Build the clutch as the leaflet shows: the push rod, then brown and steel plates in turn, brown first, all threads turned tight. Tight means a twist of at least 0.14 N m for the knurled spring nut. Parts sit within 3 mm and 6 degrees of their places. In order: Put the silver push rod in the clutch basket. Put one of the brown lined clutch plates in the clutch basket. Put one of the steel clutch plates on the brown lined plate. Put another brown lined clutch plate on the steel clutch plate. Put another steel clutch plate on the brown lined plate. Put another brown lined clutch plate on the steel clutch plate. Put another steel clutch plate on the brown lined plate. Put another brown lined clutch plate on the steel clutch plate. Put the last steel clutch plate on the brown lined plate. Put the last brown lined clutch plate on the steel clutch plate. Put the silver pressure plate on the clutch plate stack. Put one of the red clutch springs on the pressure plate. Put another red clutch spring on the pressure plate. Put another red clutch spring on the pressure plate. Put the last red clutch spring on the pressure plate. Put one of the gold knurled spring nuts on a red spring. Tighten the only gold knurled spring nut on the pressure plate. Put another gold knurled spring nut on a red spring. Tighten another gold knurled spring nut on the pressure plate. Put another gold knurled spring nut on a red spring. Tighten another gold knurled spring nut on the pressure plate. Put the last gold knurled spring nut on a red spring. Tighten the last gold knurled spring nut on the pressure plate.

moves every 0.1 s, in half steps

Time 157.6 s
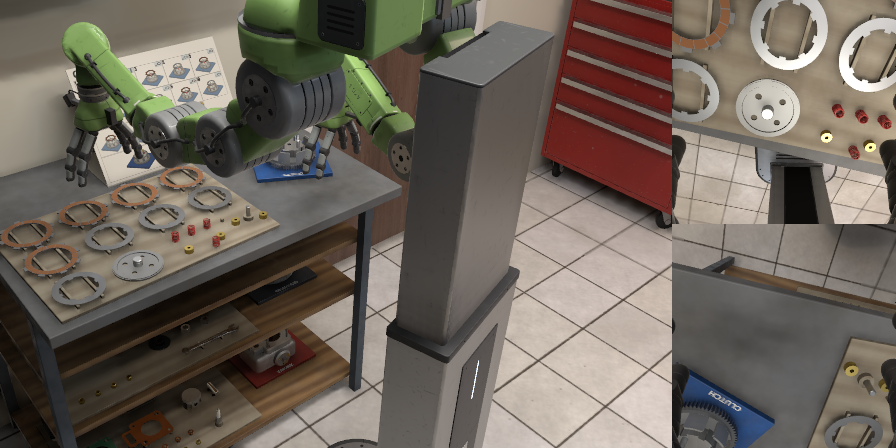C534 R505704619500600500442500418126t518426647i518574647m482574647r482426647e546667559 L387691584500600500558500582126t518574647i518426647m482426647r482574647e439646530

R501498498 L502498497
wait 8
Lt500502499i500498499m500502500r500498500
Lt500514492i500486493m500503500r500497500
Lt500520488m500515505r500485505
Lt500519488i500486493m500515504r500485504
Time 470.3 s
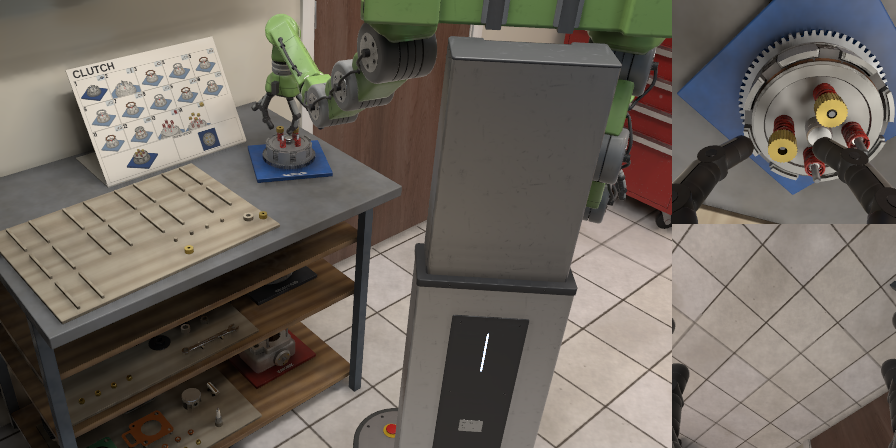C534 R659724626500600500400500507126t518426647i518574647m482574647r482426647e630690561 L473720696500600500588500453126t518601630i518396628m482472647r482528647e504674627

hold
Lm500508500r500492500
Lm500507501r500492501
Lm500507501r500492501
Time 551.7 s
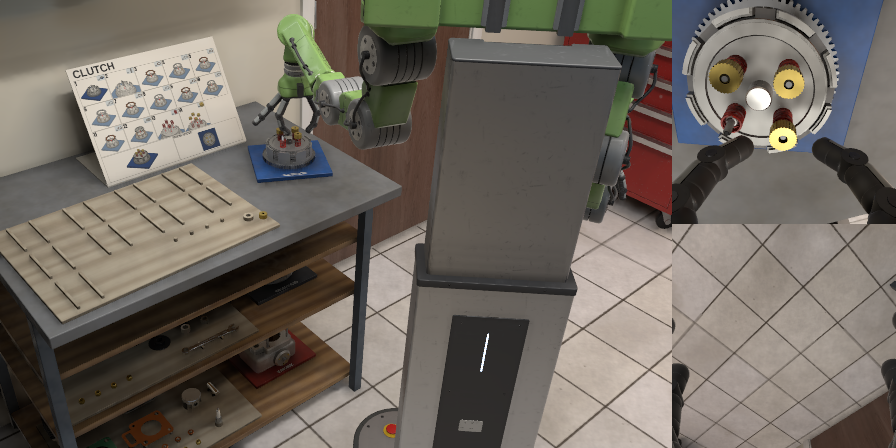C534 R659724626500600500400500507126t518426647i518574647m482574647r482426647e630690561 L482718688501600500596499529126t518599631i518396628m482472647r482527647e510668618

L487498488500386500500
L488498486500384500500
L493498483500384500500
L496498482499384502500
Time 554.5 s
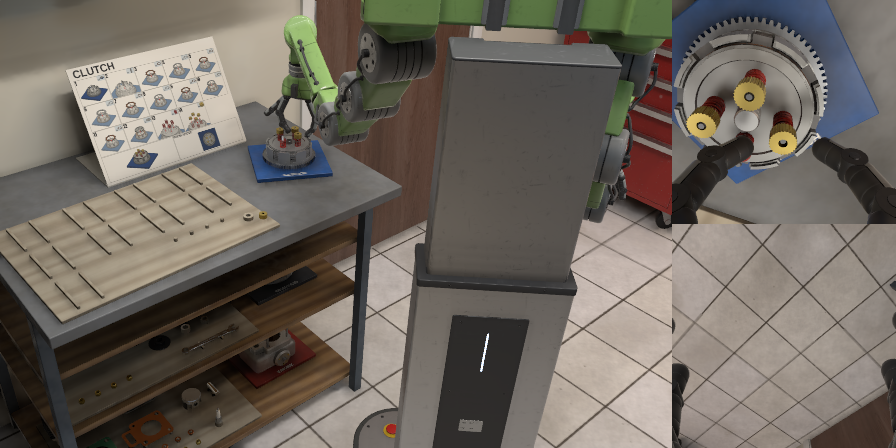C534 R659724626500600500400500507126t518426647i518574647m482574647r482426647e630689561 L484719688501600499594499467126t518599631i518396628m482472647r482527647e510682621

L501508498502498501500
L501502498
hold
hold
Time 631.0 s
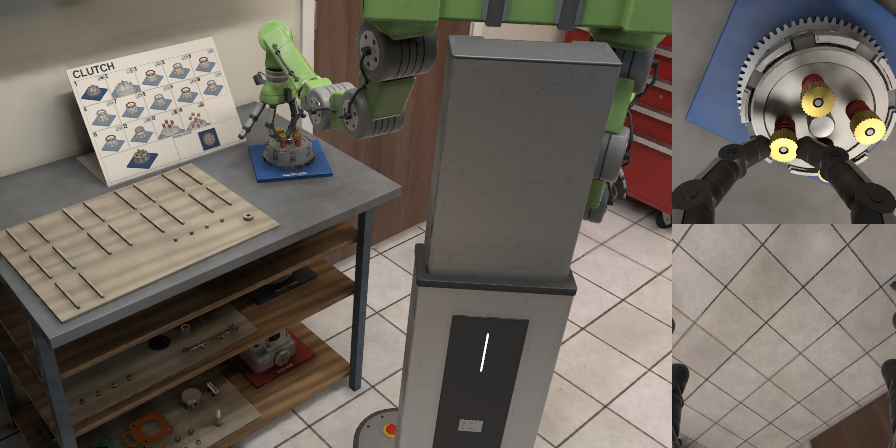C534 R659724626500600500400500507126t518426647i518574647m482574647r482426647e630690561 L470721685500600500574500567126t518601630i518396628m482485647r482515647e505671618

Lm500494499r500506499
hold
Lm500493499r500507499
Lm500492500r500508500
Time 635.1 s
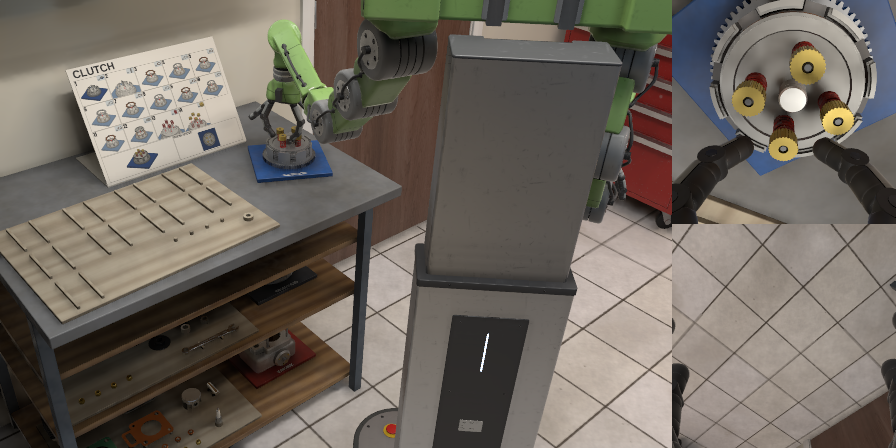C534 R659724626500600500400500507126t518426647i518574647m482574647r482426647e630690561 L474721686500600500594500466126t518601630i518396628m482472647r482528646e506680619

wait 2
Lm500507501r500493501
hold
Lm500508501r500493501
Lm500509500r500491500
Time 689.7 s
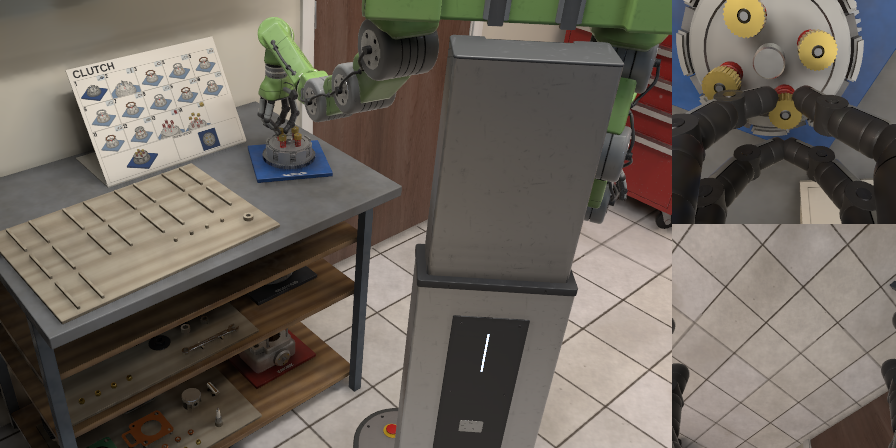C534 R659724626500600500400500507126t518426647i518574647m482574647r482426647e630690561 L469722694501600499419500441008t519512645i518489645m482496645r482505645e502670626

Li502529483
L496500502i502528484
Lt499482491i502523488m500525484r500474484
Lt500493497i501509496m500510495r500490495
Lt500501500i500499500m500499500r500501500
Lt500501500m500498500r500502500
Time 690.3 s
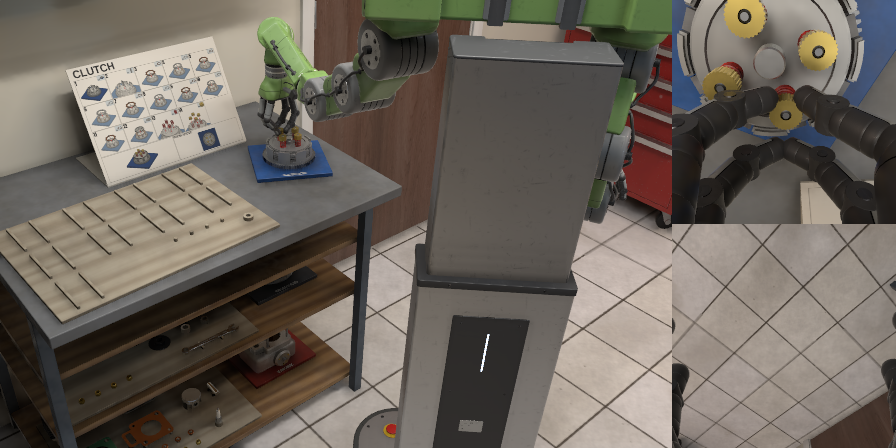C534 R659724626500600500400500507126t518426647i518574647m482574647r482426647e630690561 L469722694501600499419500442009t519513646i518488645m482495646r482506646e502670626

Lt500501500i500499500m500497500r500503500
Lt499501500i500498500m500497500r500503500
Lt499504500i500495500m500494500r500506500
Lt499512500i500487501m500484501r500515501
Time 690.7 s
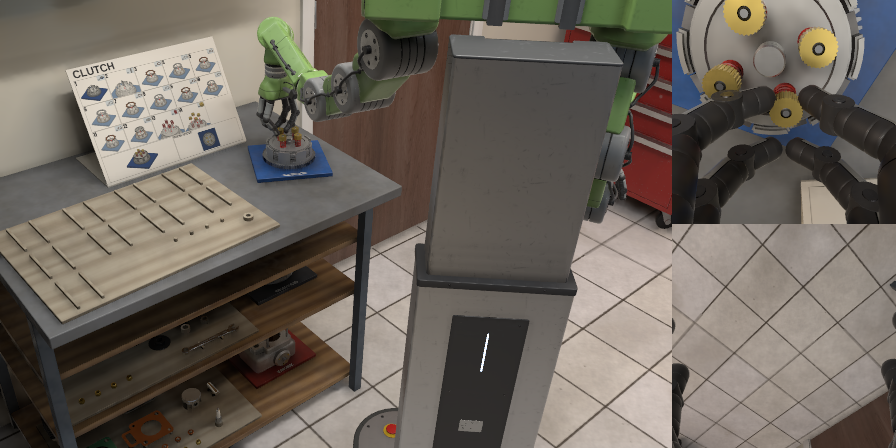C534 R659724626500600500400500507126t518426647i518574647m482574647r482426647e630690561 L469722694501600499419500442014t519516646i518487645m482491646r482510646e502670626

Lt499513500i500484501
Lt500508501i500483502
Lt500500501i500483502
Lt500496501i500484503
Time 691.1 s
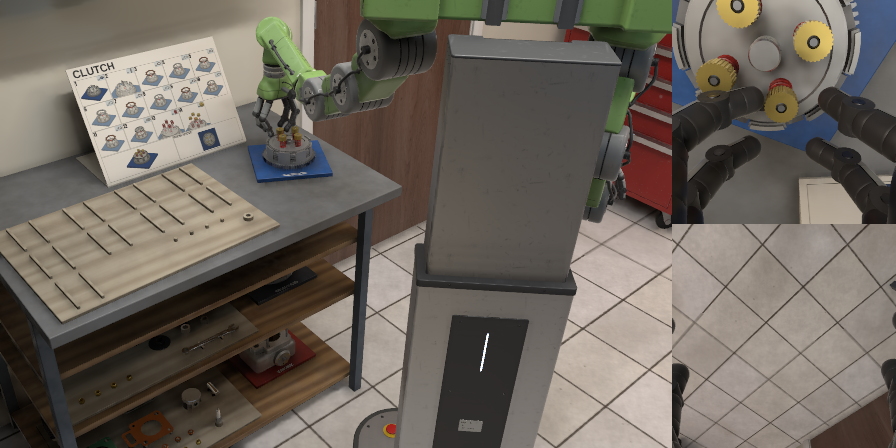C534 R659724626500600500400500507126t518426647i518574647m482574647r482426647e630690561 L468722695501600499419500442032t518527647i518479645m482477647r482523647e502670626

L507498498t500497500i500484503
L506486502502498501500i500484503
L503470502502494501500i500484503
L499472494499466502500i500486502
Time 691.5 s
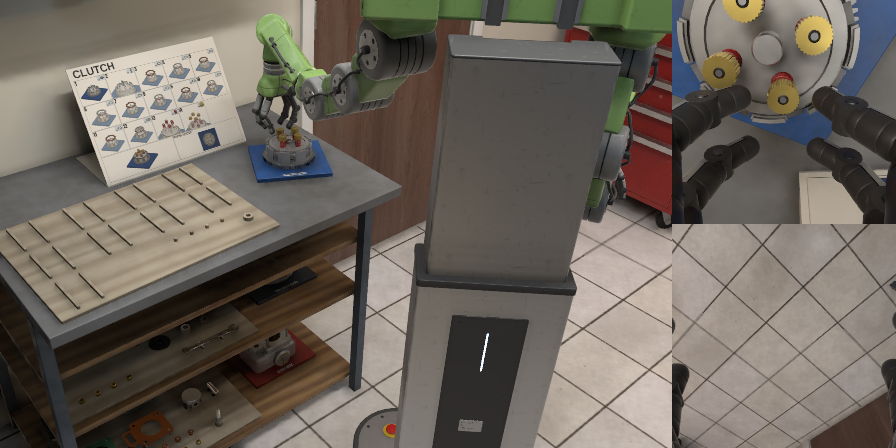C534 R659724626500600500400500507126t518426647i518574647m482574647r482426647e630690561 L468720695501600500419501441036t518524647i518472647m482476647r482524647e502669627

L497482480499434502500i500494501
L496490472500414500500i500509499
L497494470500408500500i500513499
L498496472500408500500
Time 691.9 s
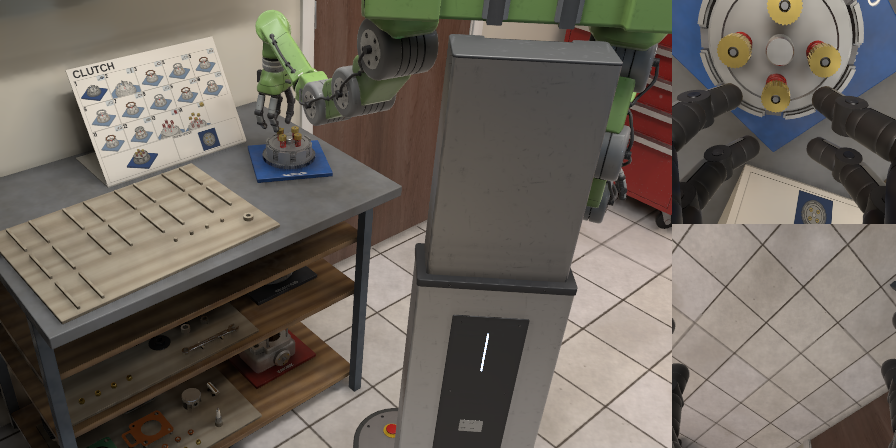C534 R659724626500600500400500507126t518426647i518574647m482574647r482426647e630690561 L467717691500600500462500408039t518524647i518469647m482476647r482524647e502672624

L501498471500410500500i500507499
L504498471500410500500
L507498470500408500500
L508498471500408500500
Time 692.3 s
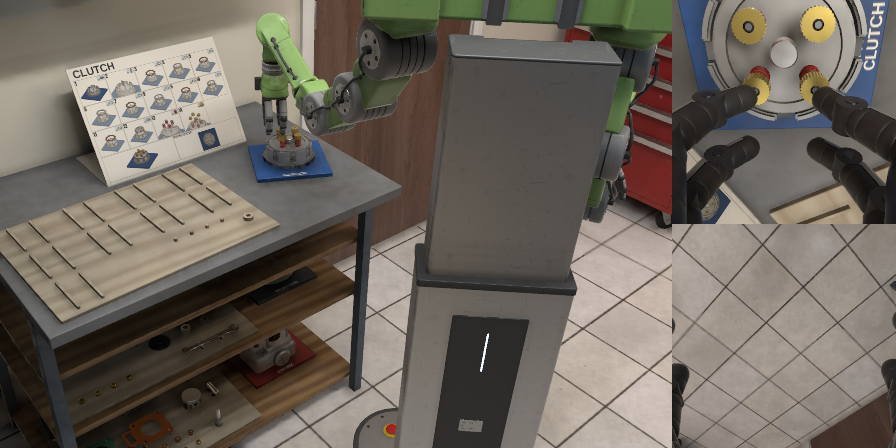C534 R659724626500600500400500507126t518426647i518574647m482574647r482426647e630690561 L468717686500600501525501403033t518524647i518476647m482476647r482524647e503676620

L511500471498410499500
L513500472498410499500
L513500475500410500500
L515500476500410500500
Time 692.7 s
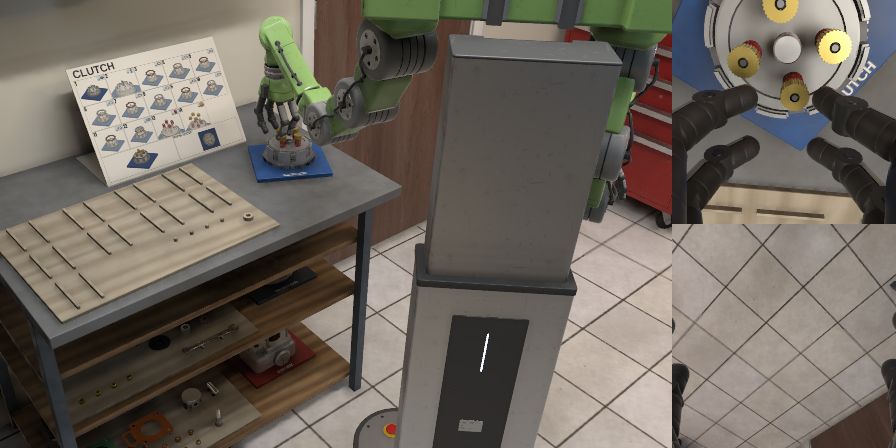C534 R659724626500600500400500507126t518426647i518574647m482574647r482426647e630690561 L470717680500600500579500438032t518524647i518476647m482476647r482524647e505680616

L517502480500414500500
L512510487498442499500
L506520492498476499500
L502518497500496500500
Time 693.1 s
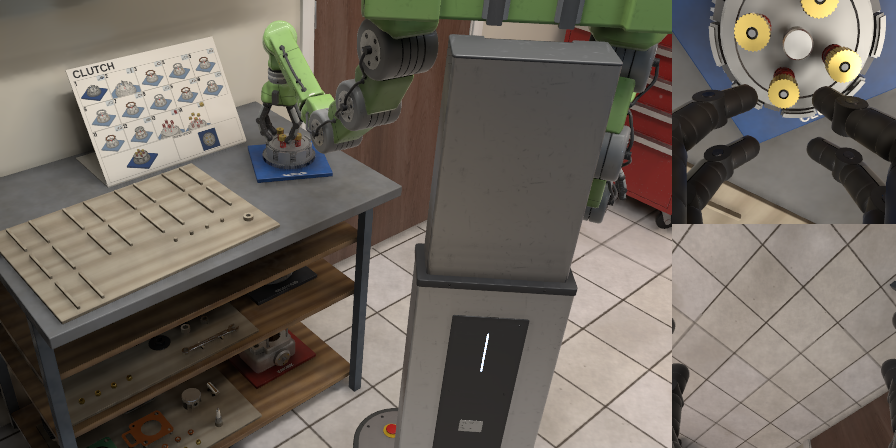C534 R659724626500600500400500507126t518426647i518574647m482574647r482426647e630690561 L472719678500600500597500475032t518524647i518476647m482476647r482524647e506683614

L501514498
L501508498
hold
hold
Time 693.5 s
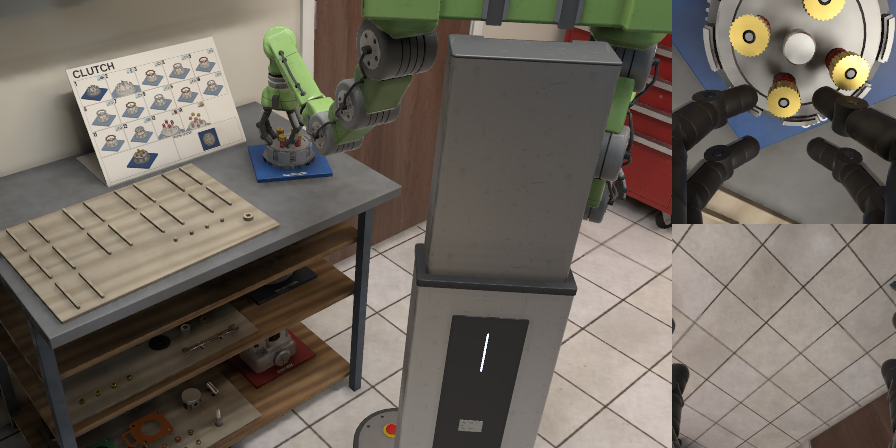C534 R659724626500600500400500507126t518426647i518574647m482574647r482426647e630690561 L472722678500600500597500476032t518524647i518476647m482476647r482524647e506684613

hold
Lt500495500i500505500m500505500r500495500
hold
Lt500495500i500505500m500505500r500495500
Lt500495500i500505500m500506500r500495500
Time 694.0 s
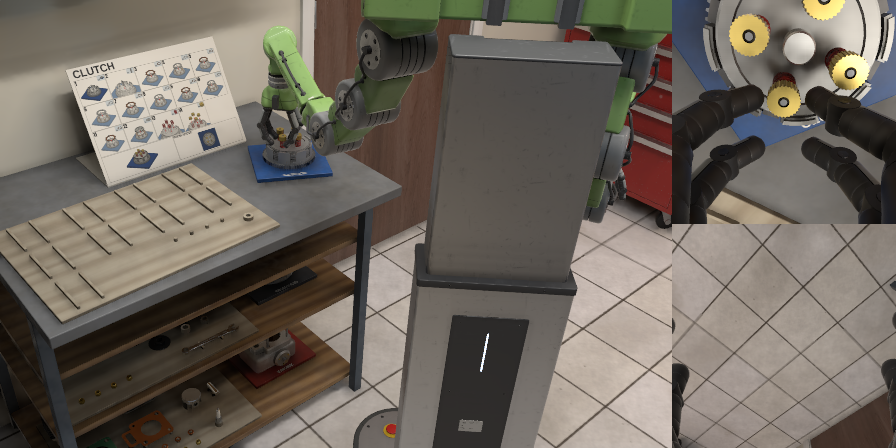C534 R659724626500600500400500507126t518426647i518574647m482574647r482426647e630690561 L472722678500600500597500476023t518519647i518480647m482481647r482519647e506684613

Lt500495500i500505500m500505500r500495500
Lt500495500i500505500m500506500r500495500
Lt500495500i500501500m500506500r500495500
Lt500500499m500506500r500495500
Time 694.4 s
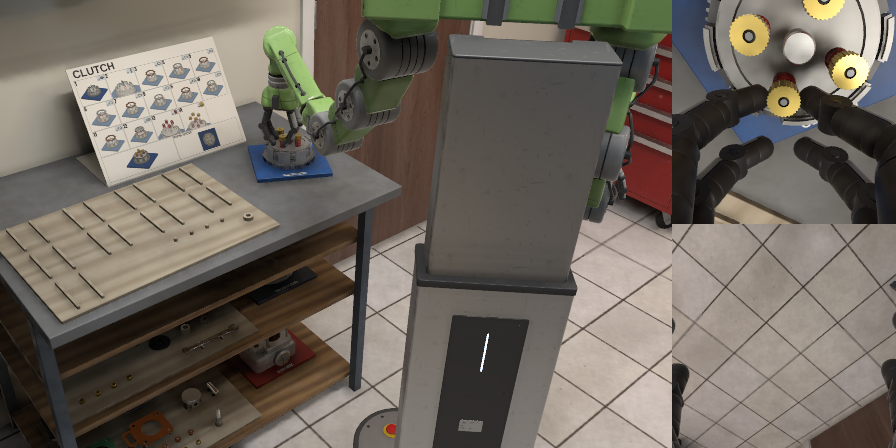C534 R659724626500600500400500507126t518426647i518574647m482574647r482426647e630690561 L472722678500600500597500476017t518516647i518483647m482486647r482515647e506684613

Lm500506500r500494500
Lm500506499r500494499
Lm500506500r500494500
Li500502499m500502499r500497499
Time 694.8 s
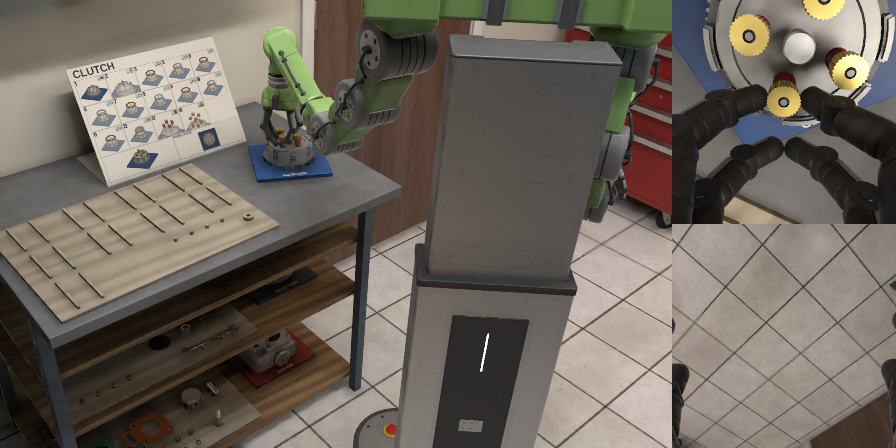C534 R659724626500600500400500507126t518426647i518574647m482574647r482426647e630690561 L472722678500600500597500476018t518517646i518483647m482493647r482508647e506684613

Lt500491497i500514495m500511494r500489494
Lt500482493i500526488m500524486r500477486
Lt500476488i500535481m500532478r500468479
Li500534481r500470480
Lt500477488i500534481m500531479r500469480
hold
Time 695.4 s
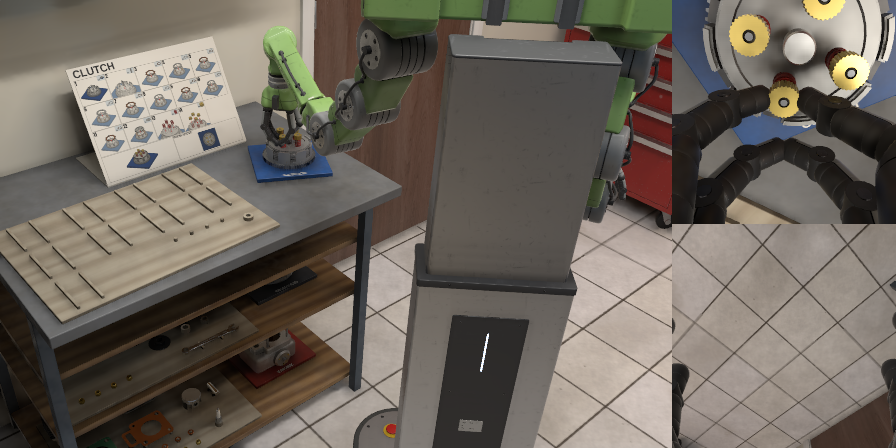C534 R659724626500600500400500507126t518426647i518574647m482574647r482426647e630690561 L472722678500600500597500475013t518514646i518485646m482496645r482505645e506684613

L500496497500506500500
L497496498500520500500
L496496499500532500500
L494496501502538501500
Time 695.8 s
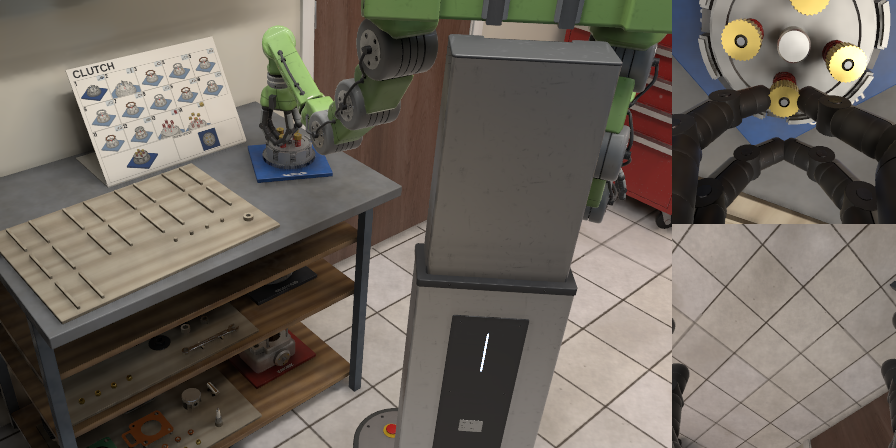C534 R659724626500600500400500507126t518426647i518574647m482574647r482426647e630690561 L471722678500600499593500464013t519514646i518485646m482496645r482505645e506683613

L494496501503540500500
L494496501501540498500
L496496502500540500500
L496496502500540500500
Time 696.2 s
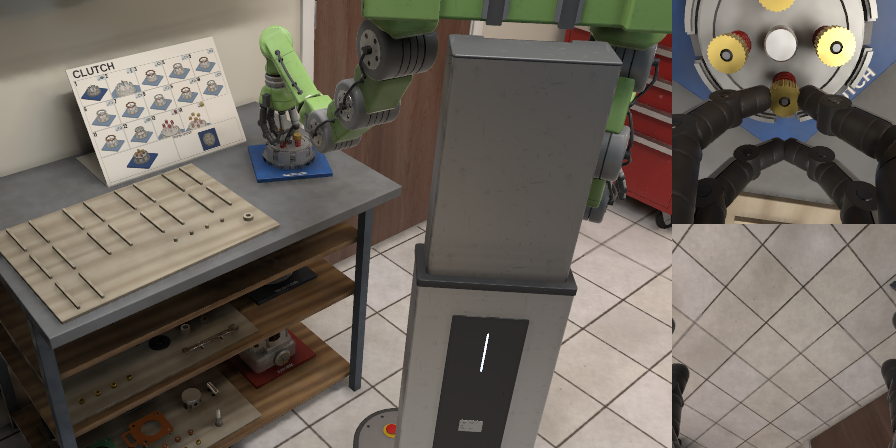C534 R659724626500600500400500507126t518426647i518574647m482574647r482426647e630690561 L470722678500600500577500436013t519514646i518486646m482496645r482505645e505683614

L498496503502540501500
L498496503502538501500
L499496502500532500500
L500496500500518500500
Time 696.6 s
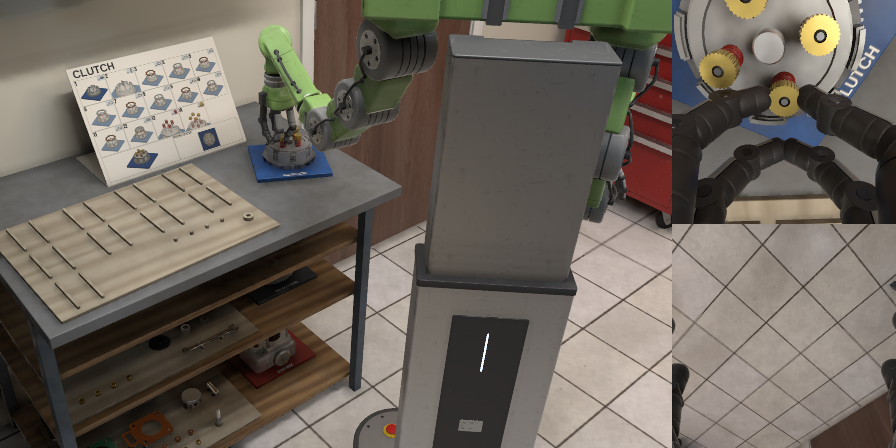C534 R659724626500600500400500507126t518426647i518574647m482574647r482426647e630690561 L469722679500600500560500420013t520514646i518485646m482496645r482505645e505682615

hold
L501496498
hold
Lt499487494i500520491m500518490r500482490
Lt500499499i500502499m500502499r500498499
Lt500501500i500499500m500499500r500501500
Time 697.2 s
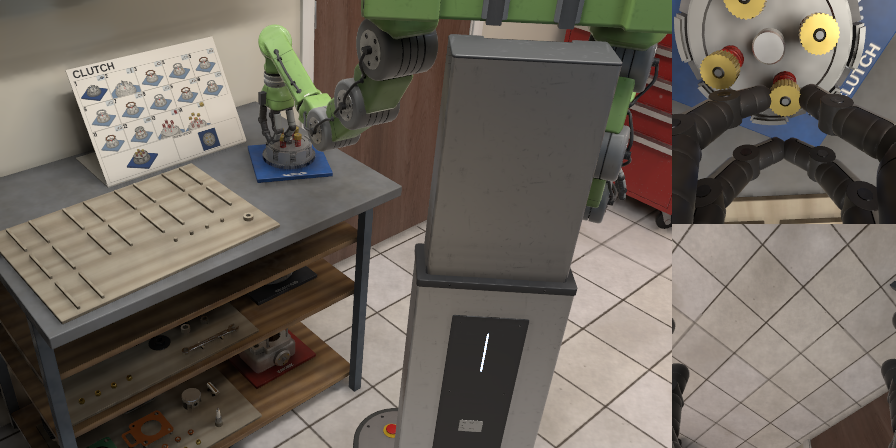C534 R659724626500600500400500507126t518426647i518574647m482574647r482426647e630690561 L469722679500600500560500420015t520516646i518485646m482494646r482506645e505682615

Lt500501500i500498500m500499500r500501500
Lt500501500i500498500m500499500r500501500
Lt500502500i500498500m500498500r500502500
Lt499508500i500493500m500488500r500512500
Lt499509500i500492500m500484501r500515501
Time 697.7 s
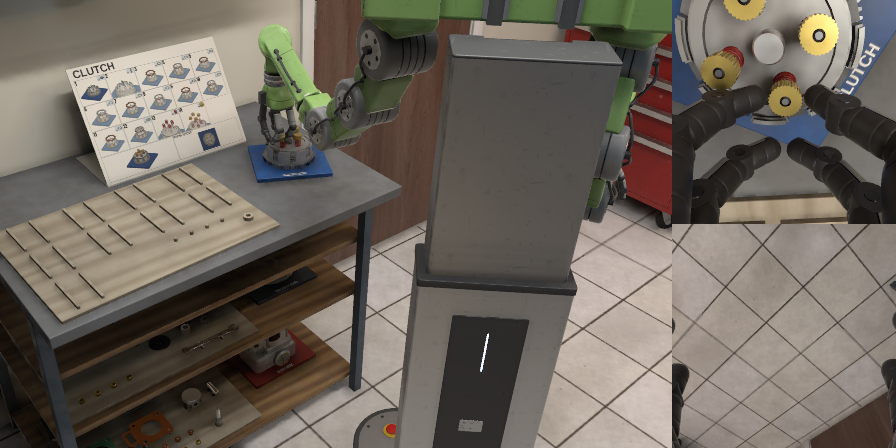C534 R659724626500600500400500507126t518426647i518574647m482574647r482426647e630690561 L469722679500600500559500419026t520521646i518480647m482488646r482513646e505682615

Lt499506500i500495500
Lt499501500r500508501
Lm500496500
hold
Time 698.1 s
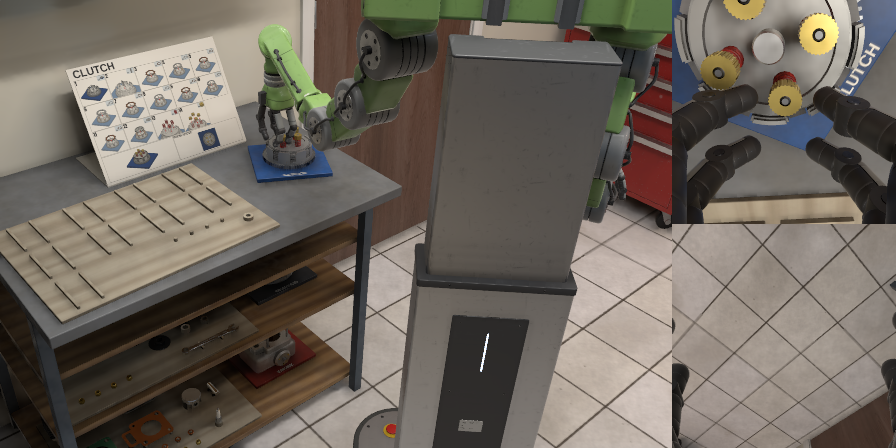C534 R659724626500600500400500507126t518426647i518574647m482574647r482426647e630690561 L469722679500600500559500419033t518525646i518476647m482477647r482523647e505682615

L504498495500484500500t500499500
L509498491500446500500
L511498488500416500500
L513498489500404500500
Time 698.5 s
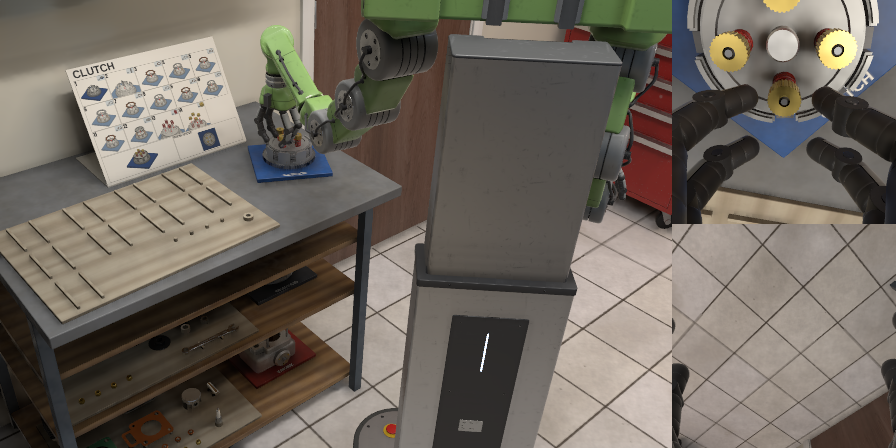C534 R659724626500600500400500507126t518426647i518574647m482574647r482426647e630690561 L470722678500600500582500443032t518524646i518476647m482476647r482523647e506683614

L512498494500420500500
L508498496500454500500
hold
hold
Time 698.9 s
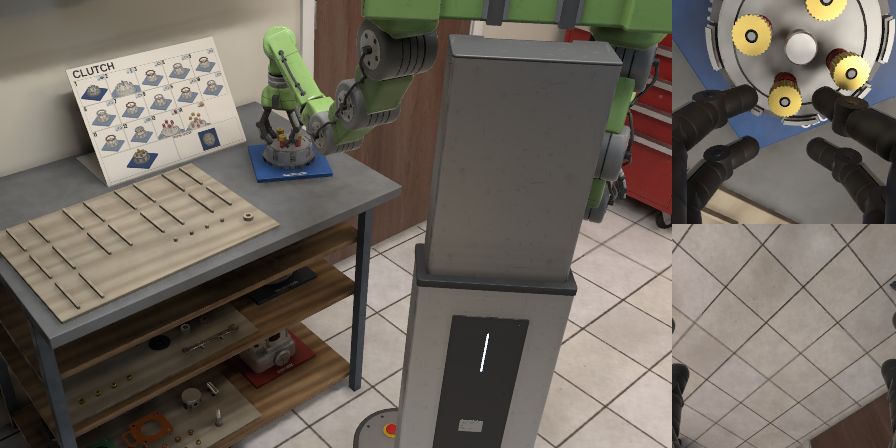C534 R659724626500600500400500507126t518426647i518574647m482574647r482426647e630690561 L472722678500600500597500477032t518524646i518476647m482476647r482524647e506684613

Lt500498500i500502500m500502500r500498500
Lt500496500i500505500m500505500r500495500
Lt500496500
Lt500496500i500505500m500505500r500495500
Lt500496500i500505500m500505500r500495500
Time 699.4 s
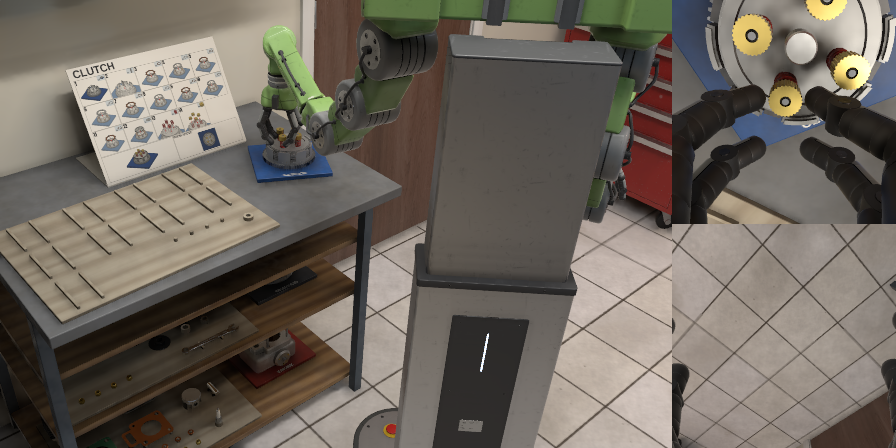C534 R659724626500600500400500507126t518426647i518574647m482574647r482426647e630690561 L472722678500600500597500476022t518519646i518481647m482481647r482518647e506684613

Lt500496500i500505500m500505500r500495500
Lt500496500i500505500m500505500r500495500
Lt500498500i500501500m500505500r500495500
Lt500501500m500505500r500495500
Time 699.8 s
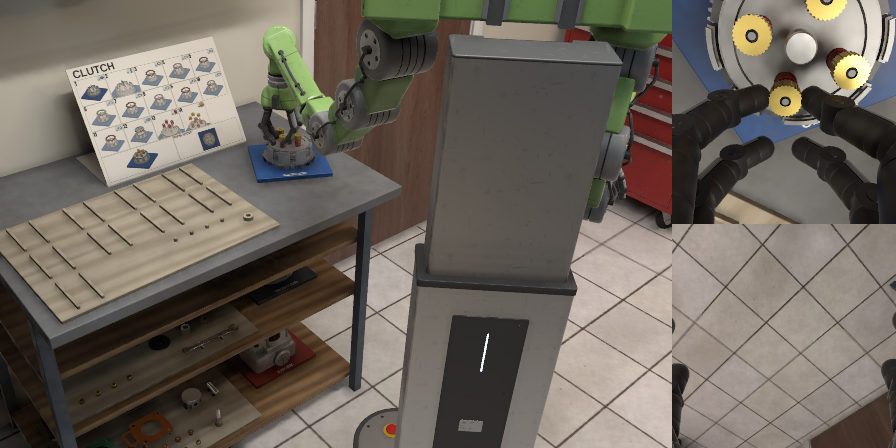C534 R659724626500600500400500507126t518426647i518574647m482574647r482426647e630690561 L472722678500600500597500476017t518517647i518484647m482486647r482513647e506684613

Lm500505500r500495500
Lm500505500r500494500
Lm500505500r500494500
Lm500505500r500495500
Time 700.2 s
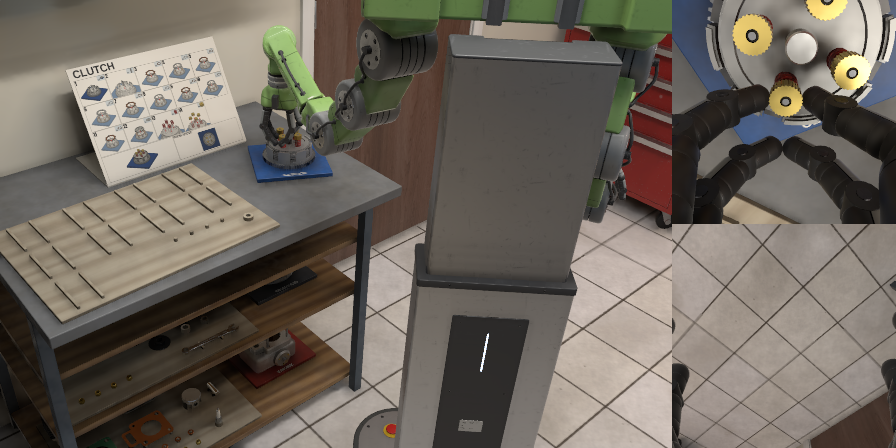C534 R659724626500600500400500507126t518426647i518574647m482574647r482426647e630690561 L472722678500600500597500476019t518518647i518484647m482492647r482507647e506684613

Lt500492497i500512495m500510495r500490495
Lt500483493i500525488m500522487r500478486
Lt500475488i500535480m500532478r500468477
hold
Li500534481
L502496497500502500500
L500498497500516500500
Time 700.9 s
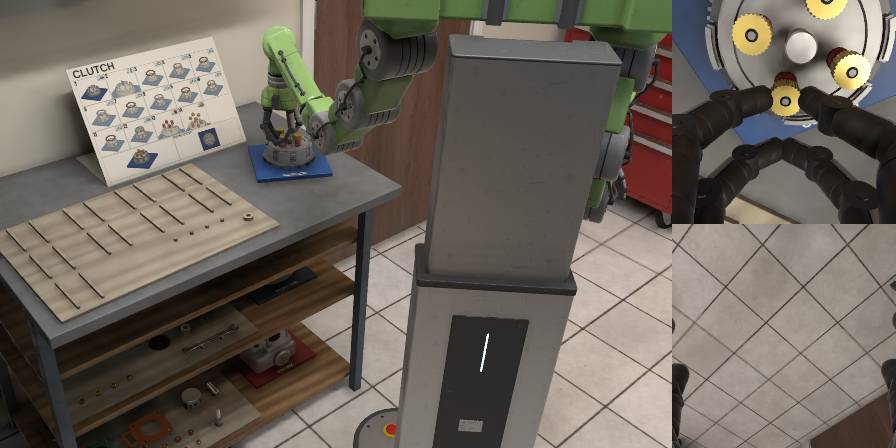C534 R659724626500600500400500507126t518426647i518574647m482574647r482426647e630690561 L472722678500600500597500476013t519515646i518486646m482495645r482504645e506684613

L498498499500530500500
L496498499500538500500
L496498499500540500500
L496498499500540500500
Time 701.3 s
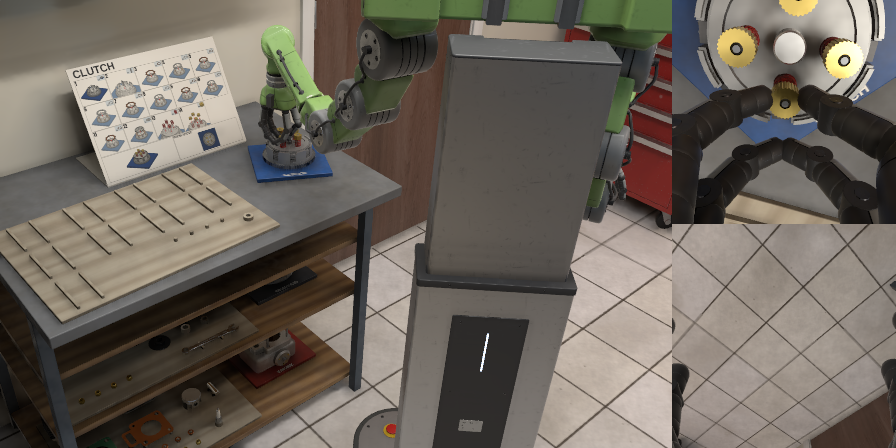C534 R659725626500600500400500507126t518426647i518574647m482574647r482426647e630690561 L471722678500600500587500451013t519514646i518486646m482495645r482504645e506683614

L496498499500540500500
L494498498502540501500
L494498498502540501500
L496498499500540500500
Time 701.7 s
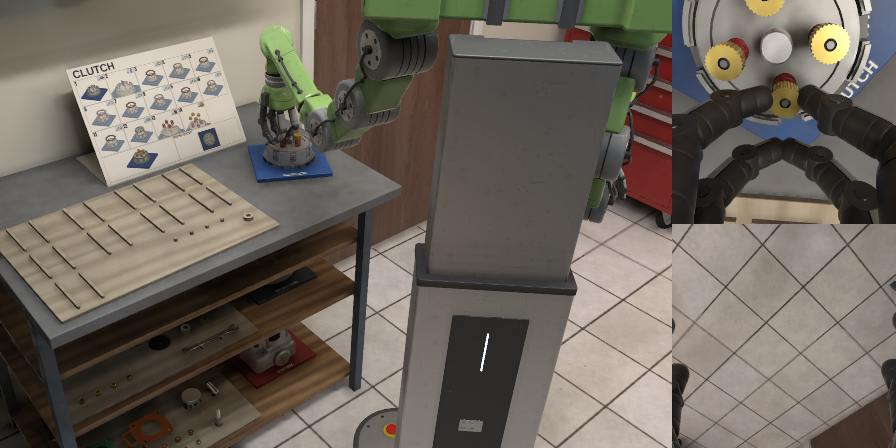C534 R659724626500600500400500507126t518426647i518574647m482574647r482426647e630690561 L470722679500600500573500431013t520514646i518486646m482495645r482504645e505682614

L497498500500538500500
L498498499500526500500
L500498497500512500500
hold
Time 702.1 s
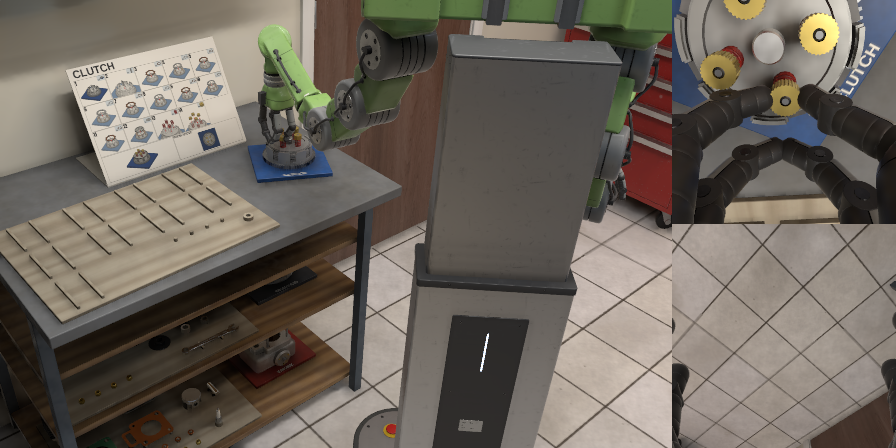C534 R659724626500600500400500507126t518426647i518574647m482574647r482426647e630690561 L469722679500600500559500419013t520514646i518486646m482495645r482504645e505682615

hold
Lt499487494i501520491m500518490r500482490
Lt500499499i500502499m500502499r500498499
Lt500501500i500499500m500499500r500501500
Lt500501500i500499500m500499500r500501500
Lt500502500i500499500m500499500r500501500
Lt500502500i500499500m500498500r500502500
Lt499509500i500493500m500488500r500512500
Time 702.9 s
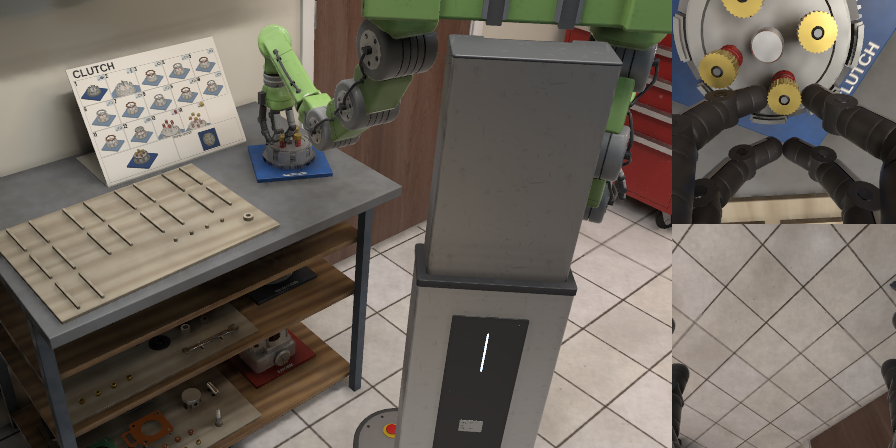C534 R659724626500600500400500507126t518426647i518574647m482574647r482426647e630690561 L469722679500600500559500419019t520518646i518483647m482492646r482507646e505682615

Li500490499m500485500r500516500
Lt499506501i500492500
Lt499500501i500498500
L501490498r500504501
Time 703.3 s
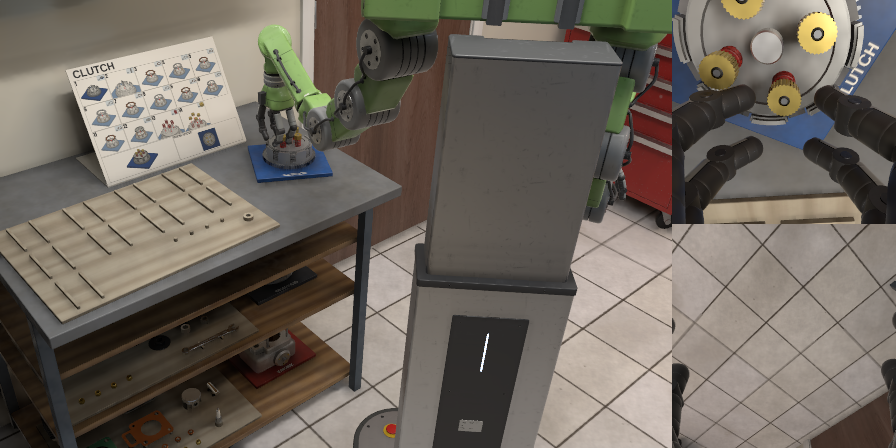C534 R659724626500600500400500507126t518426647i518574647m482574647r482426647e630690561 L469722679500600500559500419035t519525647i518475646m482478646r482522646e505682615

L501474498m500498501
L502458497
L509448494500504500500
L513442492500510500500
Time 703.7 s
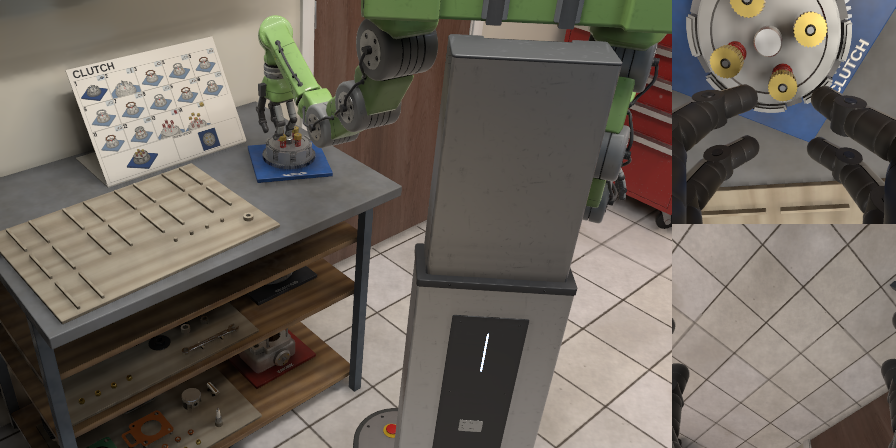C534 R659724626500600500400500507126t518426647i518574647m482574647r482426647e630690561 L470715679500600500558500419032t519524647i518476646m482476647r482524647e504679615

L515436486500518500500
L515432476500524500500
L514424473500528500500
L513416472500532500500
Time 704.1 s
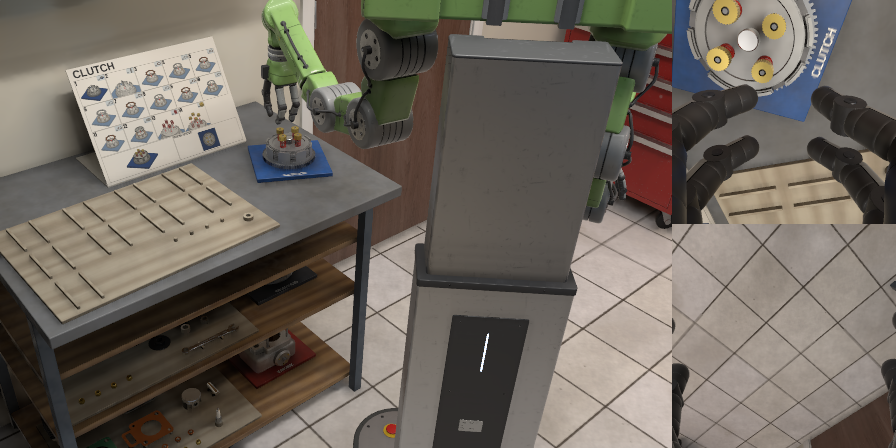C534 R659724626500600500400500507126t518426647i518574647m482574647r482426647e630690561 L473702675500600501545500411032t519524647i518476646m482476647r482524647e507667612

L511414471498534499500
L509424474498532499500
L508438479500526500500
L505452484500518500500
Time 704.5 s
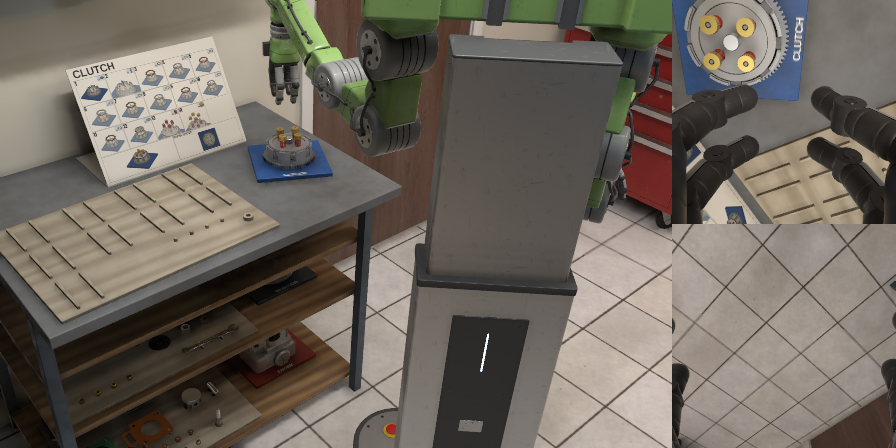C534 R659724626500600500400500507126t518426647i518574647m482574647r482426647e630690561 L475688671500600500526500403032t519524647i518476646m482476647r482524647e509652607

L504466488500512500500
L502482494
hold
hold
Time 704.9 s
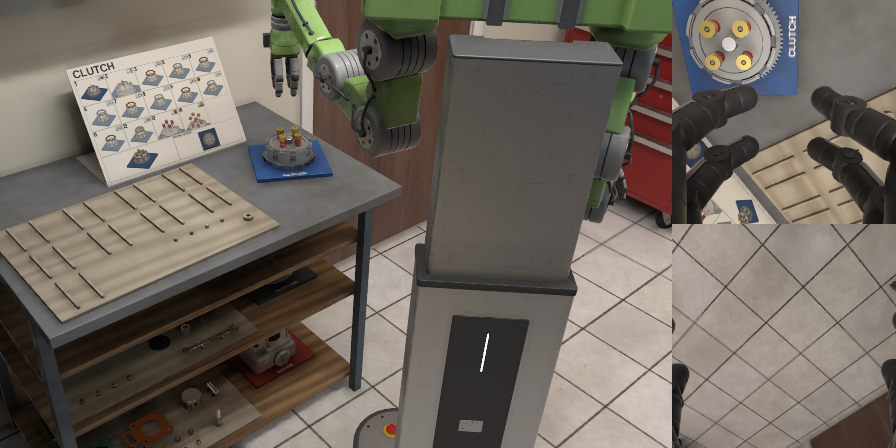C534 R659724626500600500400500507126t518426647i518574647m482574647r482426647e630690561 L475682669500600501519501402032t519524647i518476646m482476647r482524647e510648606

hold
hold
hold
hold
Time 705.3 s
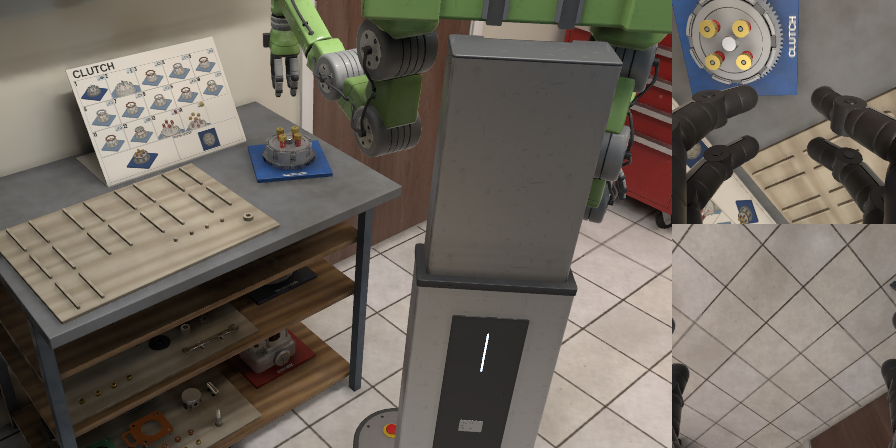C534 R659724626500600500400500507126t518426647i518574647m482574647r482426647e630690561 L475682669500600500519500402032t519524647i518476646m482476647r482524647e510648606

hold
hold
hold
hold
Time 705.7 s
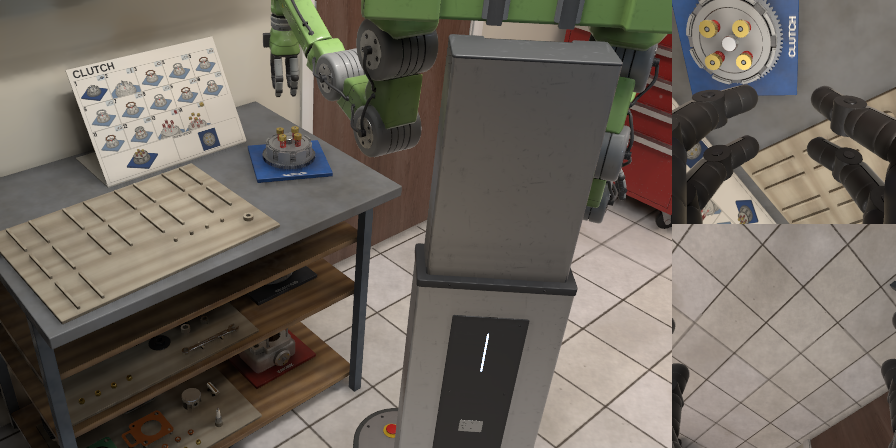C534 R659724626500600500400500507126t518426647i518574647m482574647r482426647e630690561 L475682669500600500519500402032t519524647i518476646m482476647r482524647e510648606

done
